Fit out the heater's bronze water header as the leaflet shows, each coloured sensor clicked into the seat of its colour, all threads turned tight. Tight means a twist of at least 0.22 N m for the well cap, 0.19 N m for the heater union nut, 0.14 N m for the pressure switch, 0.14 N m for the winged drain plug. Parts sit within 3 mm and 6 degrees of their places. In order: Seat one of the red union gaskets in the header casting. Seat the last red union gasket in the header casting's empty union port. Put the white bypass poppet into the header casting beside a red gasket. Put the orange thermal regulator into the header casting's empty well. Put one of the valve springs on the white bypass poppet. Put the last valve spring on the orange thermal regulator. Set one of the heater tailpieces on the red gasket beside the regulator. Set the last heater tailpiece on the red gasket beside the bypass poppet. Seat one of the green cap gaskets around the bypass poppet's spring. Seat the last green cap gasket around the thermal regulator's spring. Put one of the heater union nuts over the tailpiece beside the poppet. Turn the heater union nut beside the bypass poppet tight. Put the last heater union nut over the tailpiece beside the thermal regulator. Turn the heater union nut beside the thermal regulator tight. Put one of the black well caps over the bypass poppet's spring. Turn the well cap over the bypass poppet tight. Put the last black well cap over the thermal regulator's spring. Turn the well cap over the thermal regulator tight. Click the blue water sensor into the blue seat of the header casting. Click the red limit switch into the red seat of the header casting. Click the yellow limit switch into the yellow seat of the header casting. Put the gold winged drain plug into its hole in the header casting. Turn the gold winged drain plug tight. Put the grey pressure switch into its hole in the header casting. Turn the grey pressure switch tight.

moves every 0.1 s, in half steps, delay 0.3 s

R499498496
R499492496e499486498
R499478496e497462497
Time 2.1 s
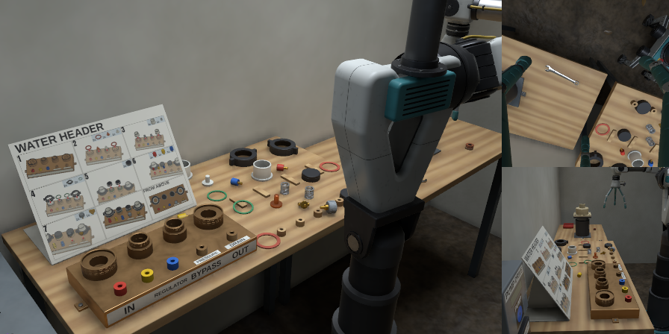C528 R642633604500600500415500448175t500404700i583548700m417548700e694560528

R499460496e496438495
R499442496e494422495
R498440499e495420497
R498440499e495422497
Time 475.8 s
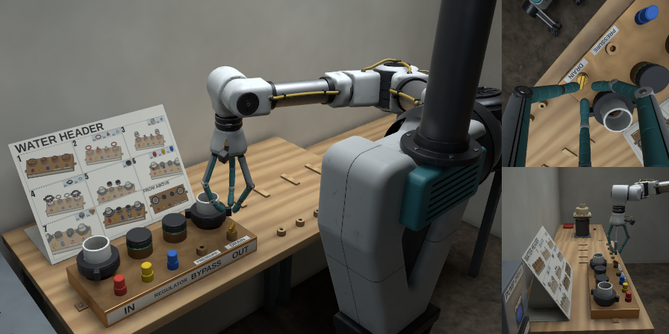C528 R489661506500600500419500558022t500483699i515509699m485508699e580591519

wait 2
R499500498e504492499
Re503484497
Re503478495
Re505476494
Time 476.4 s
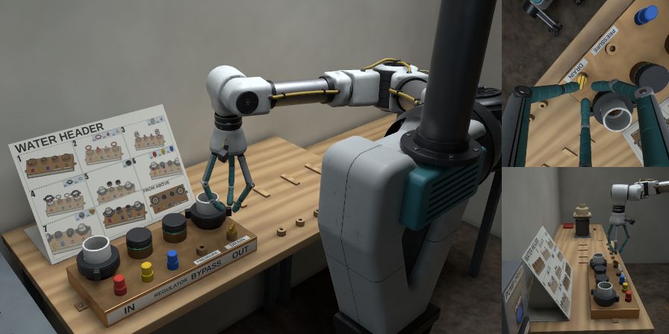C528 R489661506500600500419500558022t500483699i515509699m485509700e580591519

Re505476494
R501500496e505476494
Re504476493
Re502472493
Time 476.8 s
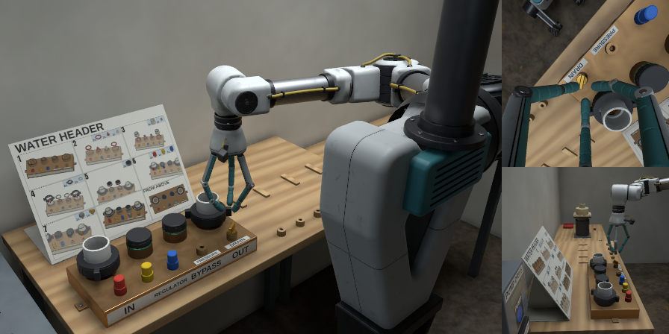C528 R489661506500600500419500558022t500483699i515509699m485509700e580587518

Re502470493
Re502472493
R501498498e503478495
R499496498e503482497
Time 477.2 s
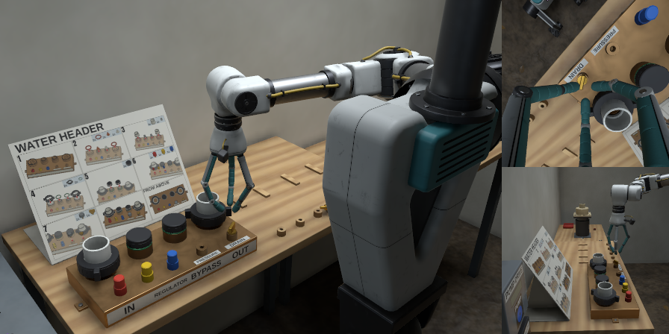C528 R489661506500600500419500558022t500483699i515509699m485509700e580584517

hold
hold
hold
hold
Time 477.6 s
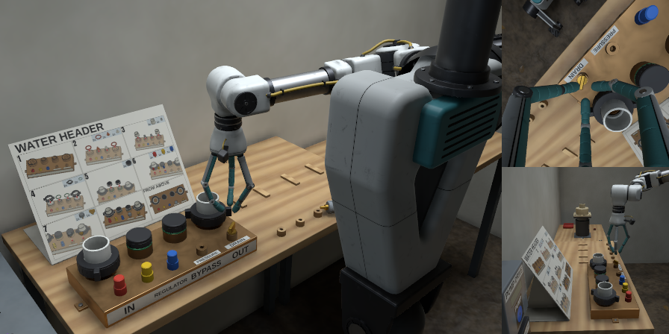C528 R489661506500600500419500558022t500483699i515509699m485509700e580579516

R517500508500496500500t500496500i503502500m497502500
R535504521501488502500t500491500i508504500m492504500
R561514538501480502500t500486500i512507500m488507500
R584520553499472504500
R605526567500466506500m494503500
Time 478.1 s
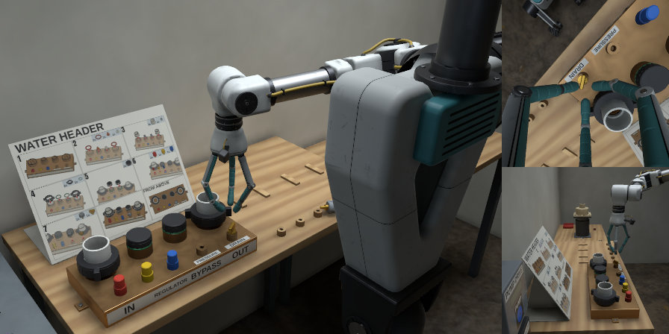C528 R490661506500600500418500557026t500480699i517510700m483510700e580579516

R618530576500460506500e624482489
R627532580500458506500e629474484
R628532584500456506500
R630532583502456508500
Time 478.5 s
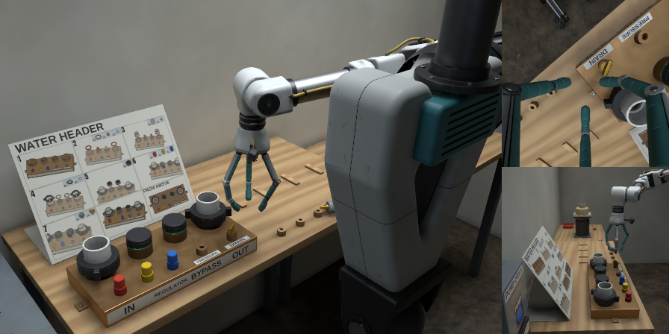C528 R503665515497600499410498544051t500468699i528516700m472516700e593578516

R630532583502456508500
R630532583502456508500
R628532584502456508500
R623532581504458507500
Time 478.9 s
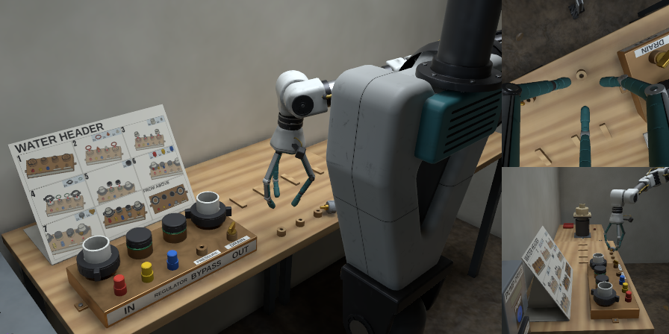C528 R527672531493600498402493518051t500468699i528516700m472516700e618574512

R616528577504460507500
R604524566504466505500
R589520555504470505500
R569516543503476503500
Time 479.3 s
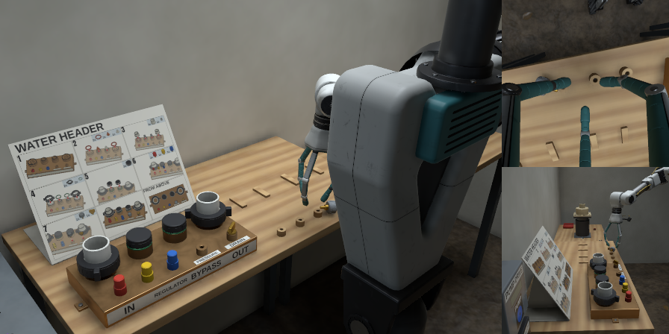C528 R547677544489599497401489494051t500468699i528516700m472516700e631571507

R553512531503482503500e513490494
R531506520
hold
R504498501
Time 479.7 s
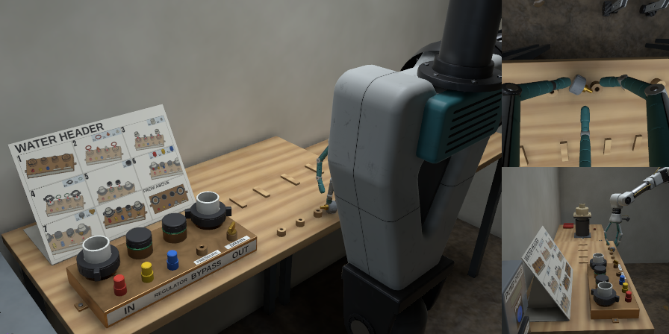C528 R559681553487599497403487479051t500468699i528516700m472516700e635569504

hold
hold
hold
R499510498500502500500
R498524499500504500500
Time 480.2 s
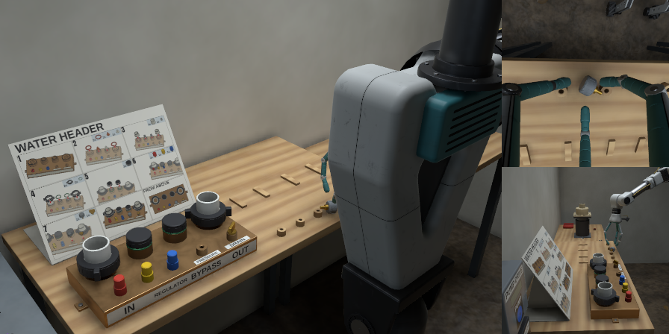C528 R562681554487599497404486477051t500468699i528516700m472516700e636568504

R498540499500506500500
R498546499
R499544498
R499534498
R501520498
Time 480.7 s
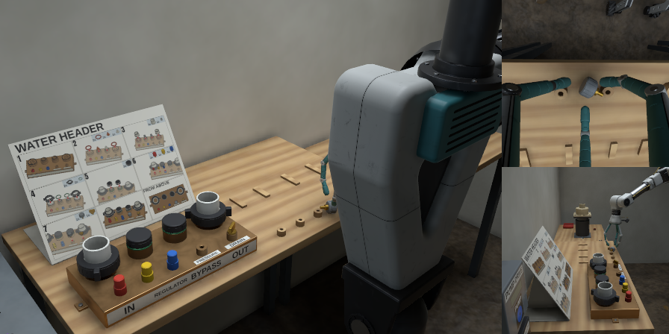C528 R561686555487599497403486480051t500468699i528516700m472516700e634571505

hold
hold
R499498496
hold
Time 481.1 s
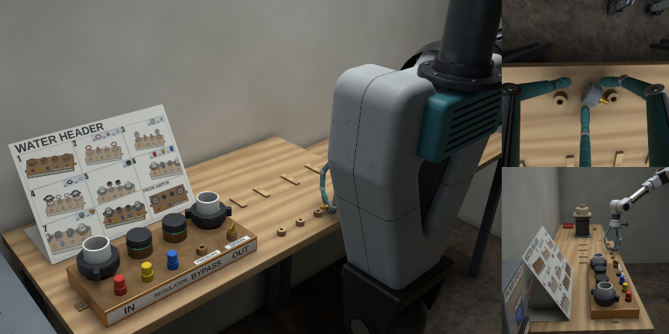C528 R561691555486599497403486480051t500468699i528516700m472516700e632573505

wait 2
Rt500503500i497499500m503499500
Rt500508500i493496500m508496500
Rt500512500i490494500m511494500
Rt500512500i490494500m511494500
Rt500512500i500500499m500500499
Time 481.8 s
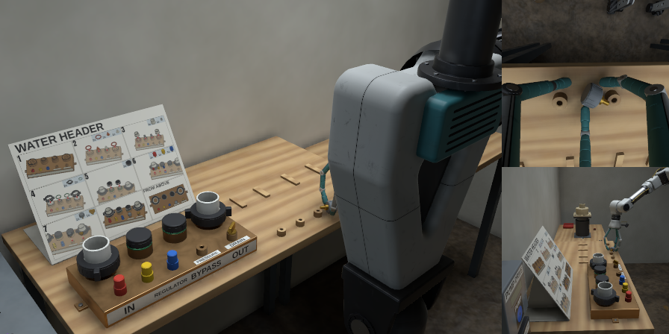C528 R561692555486599497403486480048t500470699i526515700m473515700e632573505

Rt500500499i495499498m506498498
Rt500502498i488495496m513495496
Rt500507496i480490494m520490494
Rt500512496i476488492m524489492
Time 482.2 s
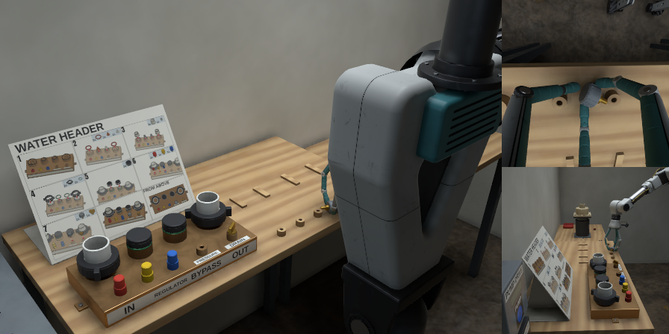C528 R561692555486599497403486480031t500486699i523512700m477511700e632573505

Rm523491492
R499494496
R499484496i476493492m523492492
R499468498m523493492
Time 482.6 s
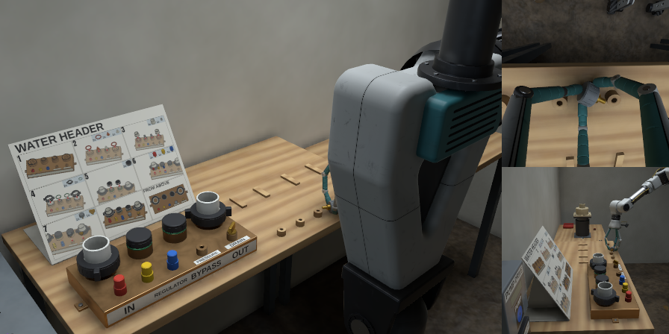C528 R561692555486599497403486480024t500489696i522507699m479507699e632573505

R499446498
R501430498
R501426496
R501432496
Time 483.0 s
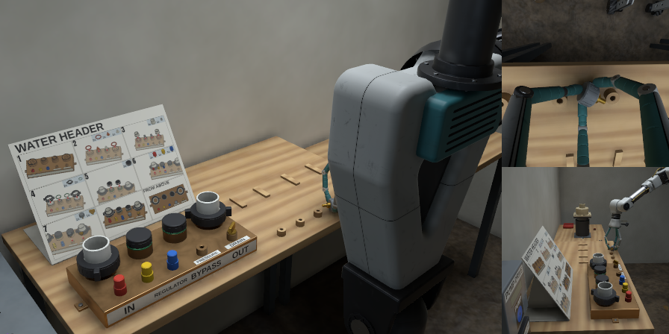C528 R561688555487599497403486480024t500489696i522507699m479506699e634571505

R501454498
R499474498m524493492
hold
R499494496
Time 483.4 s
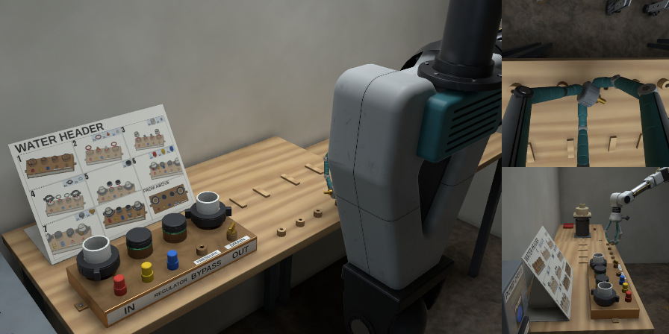C528 R561678555486599497403486480024t500489696i522507699m479506699e636568504

Rm524494492
hold
R491494490503494503500
R479492479509482510500
R460488462518466518500
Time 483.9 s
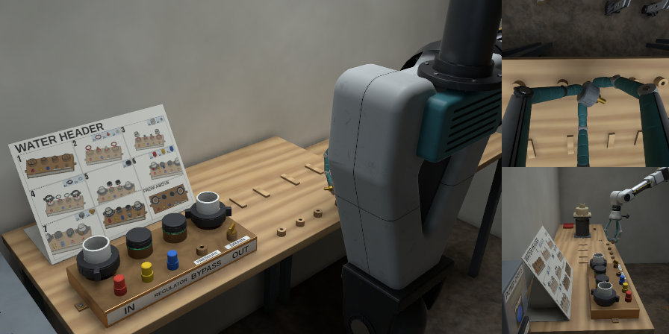C528 R561677555486599497403486480024t500489696i522507699m479506699e637567504

R440482443528448525500
R421478427538434531500i476494492
R408474419547424532500
R402474414553420532500
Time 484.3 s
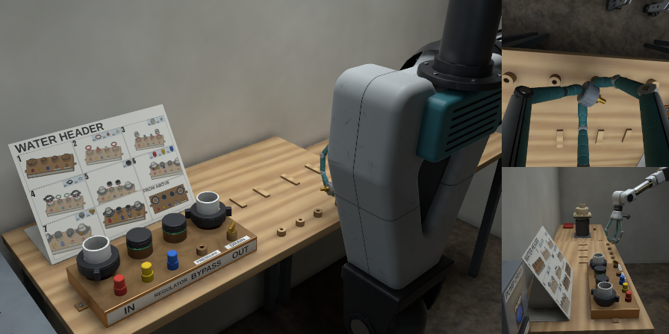C528 R556675551479598502409481464024t500489696i522507699m479507699e640566502

R400472412559422531500
R399474411562424528500
R401474410567428524500
R401476410571432521500t500505498
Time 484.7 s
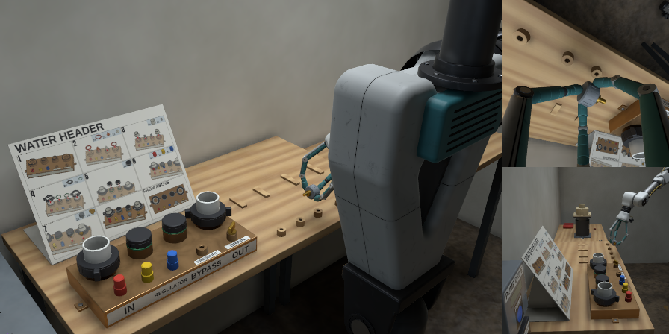C528 R539671540459590516436484425024t500489696i522507699m479507699e646566498

R401476410573436521500i475494492
R402478412574440518500
R400478412580442516500
R398480413585446513500m525495492
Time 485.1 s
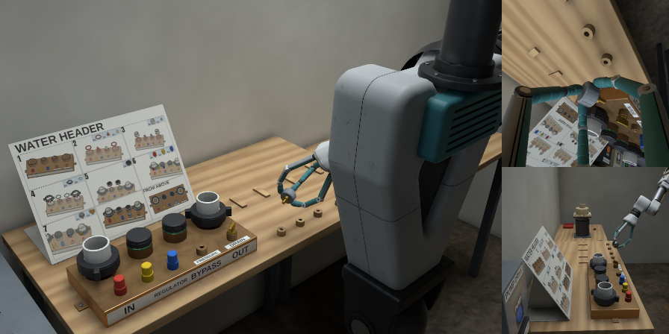C528 R522667527441575528470512405024t500489696i522507699m479507699e645572497

R395478412591450511500i476493492
R393480412594456508500
R393484412598462507500e422608496
R393488412599468505500i475494492m524494492e408610493
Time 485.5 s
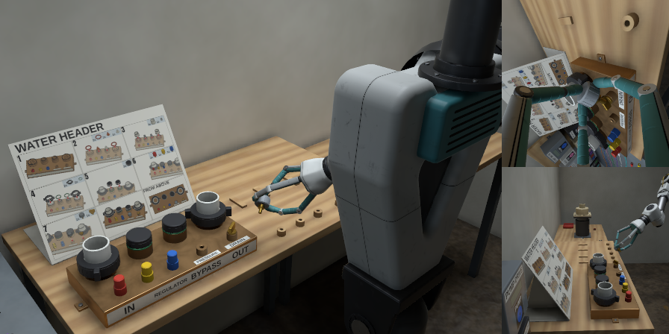C528 R507663515427558536494547412024t500489696i521508699m479507699e641581497

R393496412601474504500e396610486
R399506417594480502500
R413524429580486502500
R434538446558492500500
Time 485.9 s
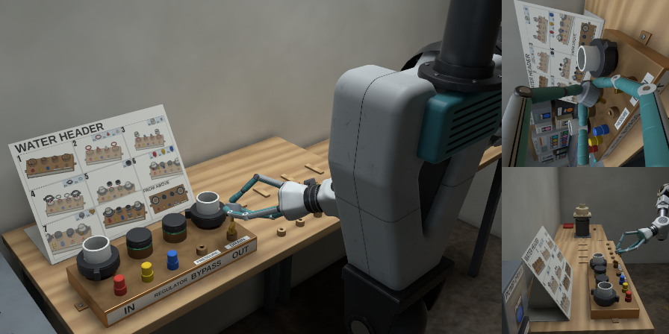C528 R487660501416530546508589456024t500490696i522508699m479507699e624604496

R461546466535496500500
R482544482m525495492
R494528493
hold
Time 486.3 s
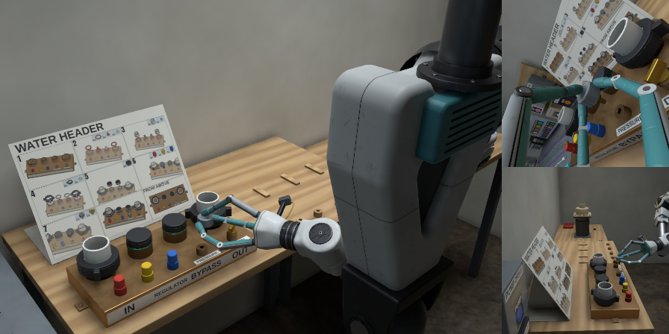C528 R475664492413512549510599493024t500490696i521508699m479507699e610618491

Rt500504499
hold
hold
R501506498498500494500
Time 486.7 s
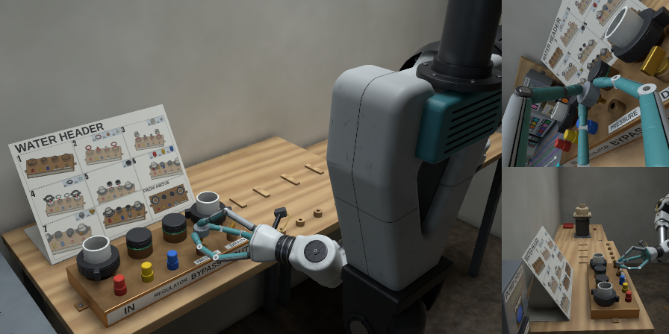C528 R474668491413511549509599495024t500490696i522508699m480507699e608620490

R501512498498498492500
R501516498
R501514498499500496500
R501512498
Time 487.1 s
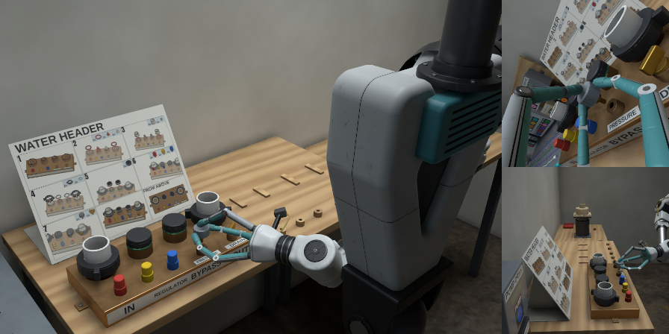C528 R474669491413513548512599495024t500489696i522508699m480507699e608620490

R501510498
R501508498i475495492
R501508496
R503510495
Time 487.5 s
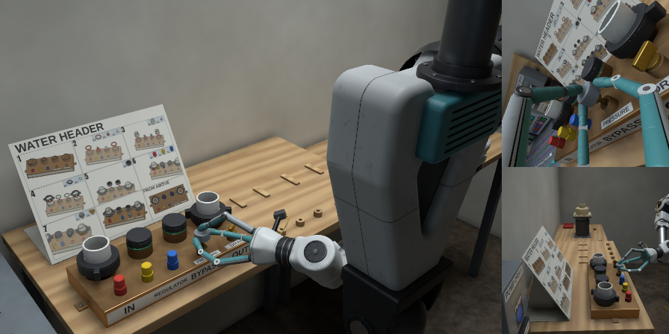C528 R474672491414514548513599494024t500489696i522508699m480507699e608620490

R503512495
Ri475494492
Rm526496492
hold
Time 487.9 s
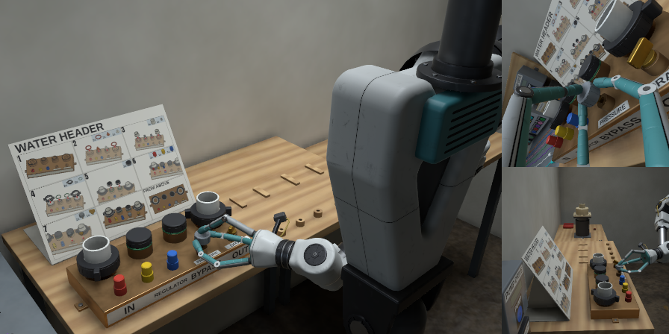C528 R474673491414514548513599494024t500490696i521508699m479507699e608621489

hold
R501498498500500500500
Rm526496491
Ri474495492
R501498498t500504499
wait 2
R501498498
hold
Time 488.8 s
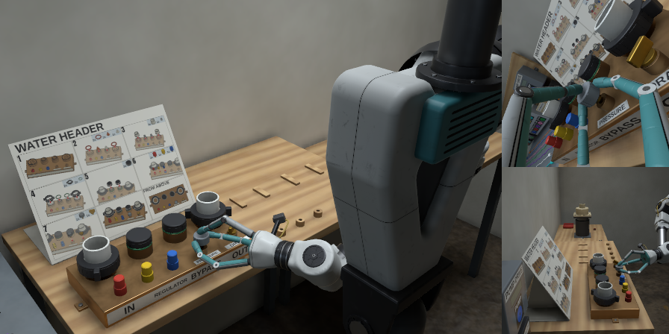C528 R474673491414514548513599494025t500489697i522508699m478507700e607621489

Rt500502499i482496494m518496494
Rt500501500i495499499m505499499
Rt500499500i501500500m499500500
Rt500499500i501501500m499501500
Rt500498500i501501500m499501500
Rt500497500i502502500m499502500
Rt500491501i505504500m496505500
Rt500483502i508508500m492509499
Rt500485502i505507500m494507500
Rt500490502i501504500m498504500
Rt500496501m501501500
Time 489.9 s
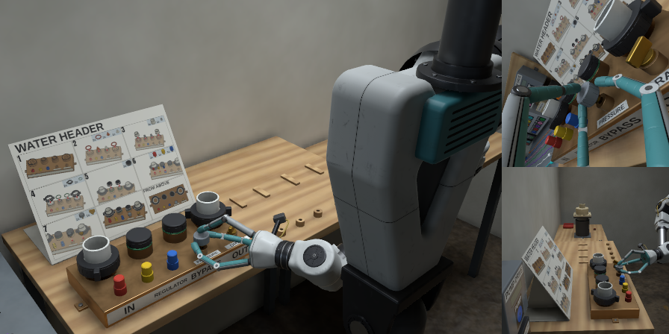C528 R474673491414514548513599494038t500481697i526511699m474511700e607621489

hold
Rt500499500m501500500
R501498496
R503496495
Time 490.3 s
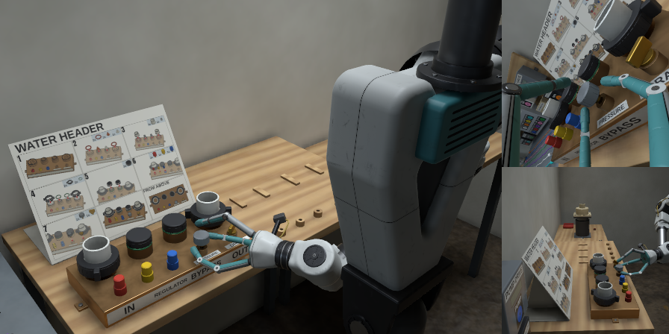C528 R474673491414514548513599494054t500467700i529516699m470517699e607621489

R503484495
R503468497499500496500
R500454500495500483500
R498446501488498466500
R494448502481498447500e511446545
R492454500477496434500e486436558
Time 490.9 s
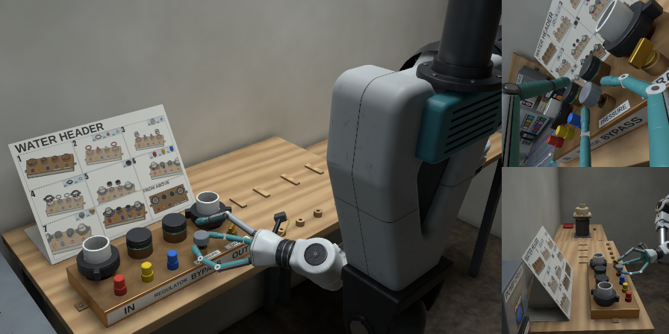C528 R475671491414515548514599494054t500467700i529517699m471517700e609619490

R491462498473492427500e456426569
R491470496471490423500
R490482495469488422500
R488492495469488422500
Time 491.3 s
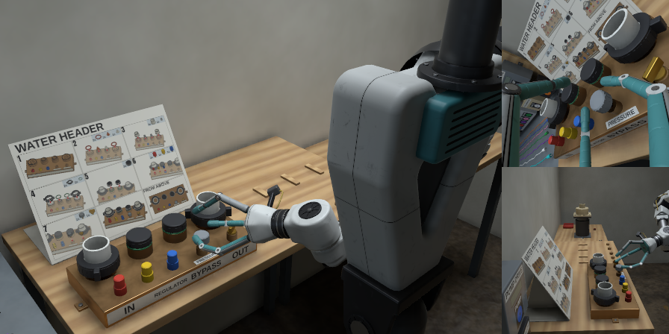C528 R474664492422543545540590484054t500467700i529517699m471517700e608610498

R487500498467486422500
R487506500467486422500
R490508501465486423500
R489512499464488425500
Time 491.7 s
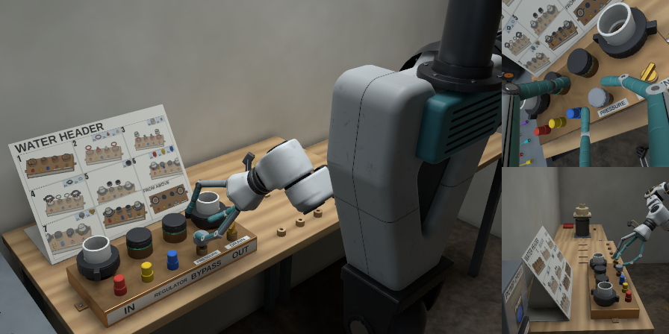C528 R474664492445578531574562475054t500467700i529517699m471517700e592597509

R489516499466488433500
R491522496470490446500
R494528495480494466500
R498528494
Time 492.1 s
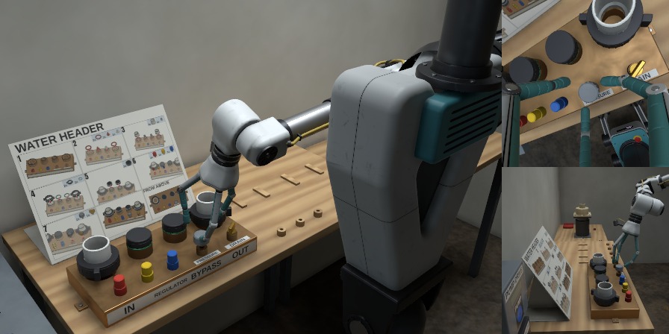C528 R474668492481597511594522473054t500467700i529517699m471517700e571586513

R503520495
R503512495499500498500
hold
hold
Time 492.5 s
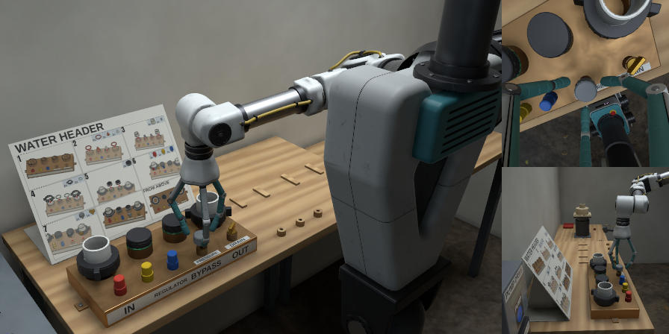C528 R474672491500600500597500476054t500467700i529517699m471517700e562585511

R499498498
Rt500501500
Rt500505500i496498500m504497500
hold
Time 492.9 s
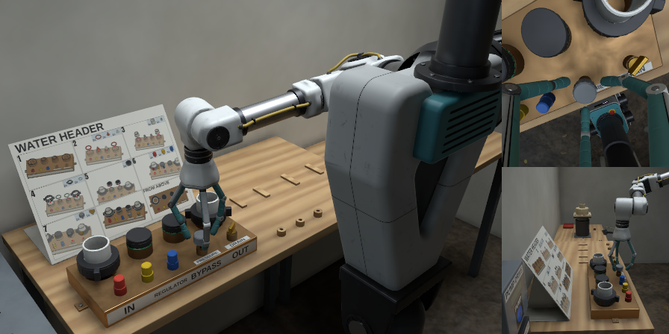C528 R474674491500600500597500476054t500467700i529517699m471517700e562585511

Rt500505500i496498500m505498500
Rt500505500i496498500m505498500
Rt500505500i496498500m505498500
Rt500505500i496498500m504497500
Rt500500499i496498500m504497500
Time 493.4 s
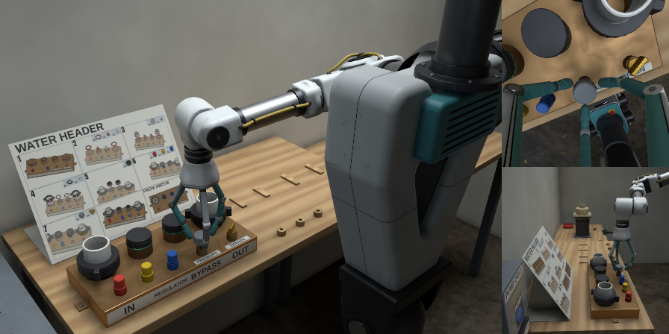C528 R474674491500600500597500476043t500473700i525514699m476514700e562585511

Rt500499500i496498500m504497500
Ri496498500m504497500
Rt500503500i496498499m504498499
Rt500510497i489494496m512494496
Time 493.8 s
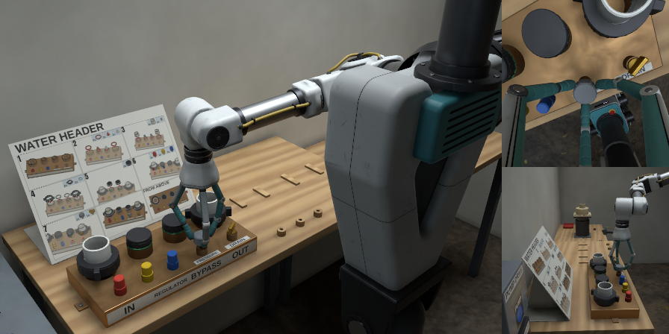C528 R474674491500600500597500476034t500475700i520511700m481511700e562585511

Rt500516495i481489493m519489492
R499498498500528500500t500516495i479488492m521488491
R499498498500572500500
R498498499500612500500
R498498499500636500500i479489492m520487492
R499498498500644500500
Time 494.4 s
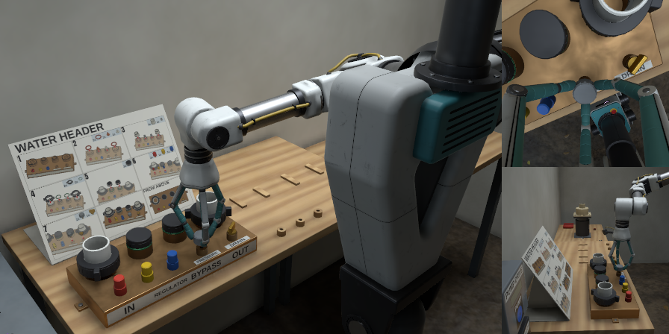C528 R474674491500600500593500463030t500477699i519510699m483510699e562586511

R499498498500646500500
R499498498500646500500
R500498500500646500500
R501498498500646500500
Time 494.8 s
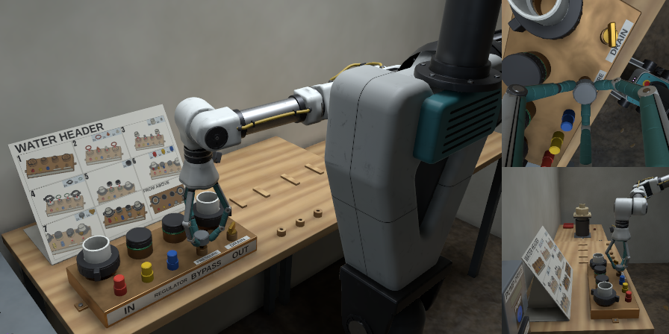C528 R474674491500600499541499409030t500477699i518511699m483511699e564592509

R501498498502648499500
R501496498502648499500e505534482
R501498498500648500500
R501498498500646500500
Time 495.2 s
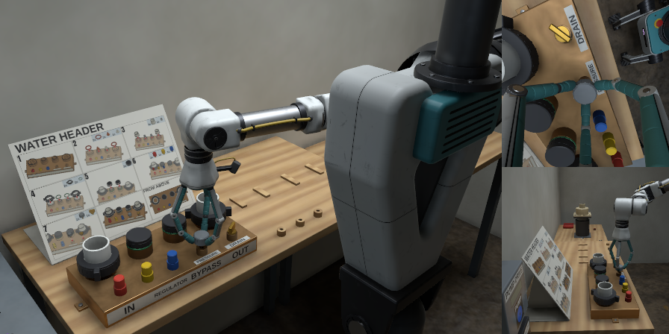C528 R474674491499600499462499408030t500477699i518511699m483511699e565599506

R501498498500646500500
R501498498500646500500
R501498496500646500500
R501498496500646500500
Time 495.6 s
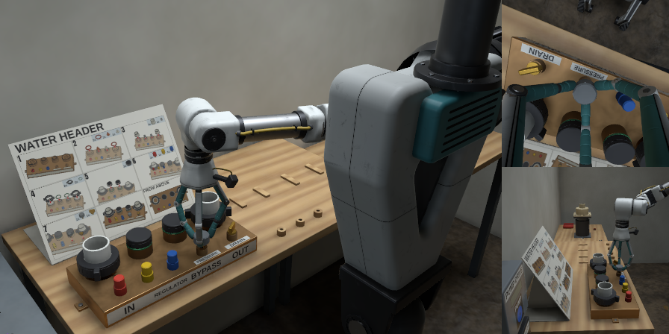C528 R474674492499600500406499465030t500478699i518511699m482511699e565605502

R501496496500648500500i479490492m520487492e496544466
R501496496500648500500
R501498496500648500500e496532472
R501498496500646500500e496524478
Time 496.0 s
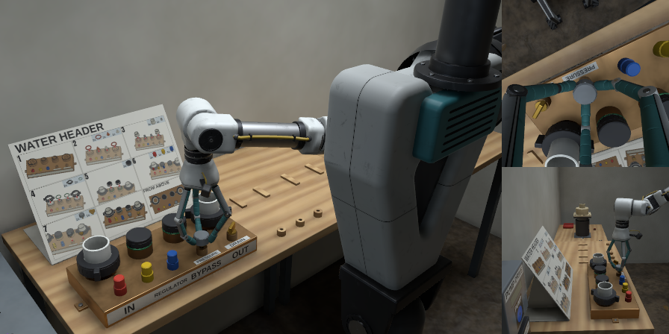C528 R474674492499600500410499545030t500478699i518511699m482511699e565613497

R501498496500646500500e498508492
R501496496500646500500e498500501
R501496496500646500500e498502499
R499496496500646500500
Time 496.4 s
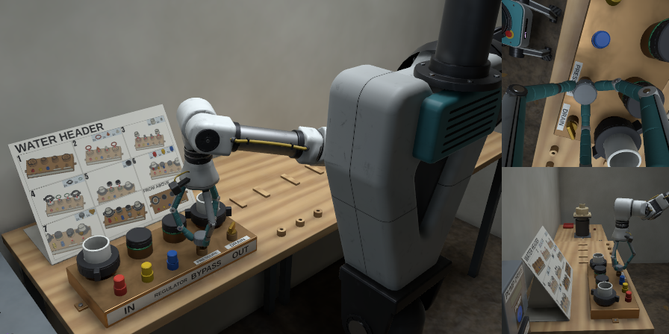C528 R474674492500600501462499593030t500478699i518512699m482511699e564617493

R499498496500646500500e492532467
R498498494500618500500
R499498496500574500500
hold
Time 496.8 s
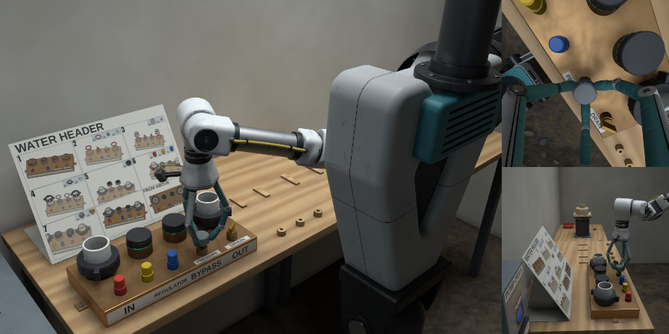C528 R474674492500600500550500586030t500478699i518512699m482511699e563620490

R499496496
hold
hold
Rt500510498i485492495m514491495
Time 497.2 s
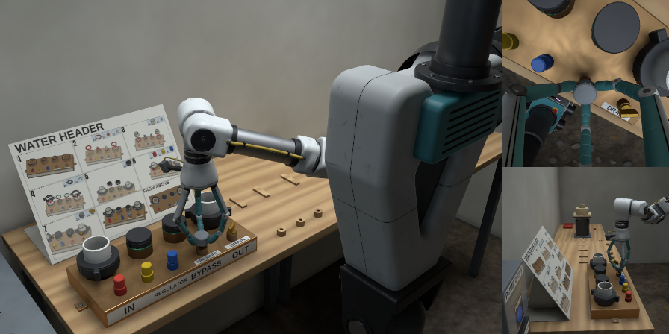C528 R474674492500600500575500566030t500478699i518512699m482511699e563622487

R499494496t500503499i496498499m504497499
R498492494t500499500i501500500m499500500
R498492494501494502500t500499500i501500500m499500500
R498494494501454502500t500498500i501500500m499500500
R499498496501406502500t500497500i501501500m499500500
R499498498502368499500i502501500m498501500e513452550
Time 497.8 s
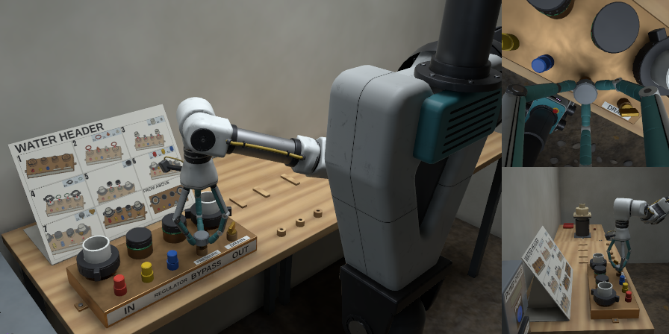C528 R474674491500600500575500566033t500477699i520513699m481512700e563622487

R499500498502352499500t500499500i502500499m498502499
R500498500500348500500
R501498498499346498500
R501498498499346498500e506444542
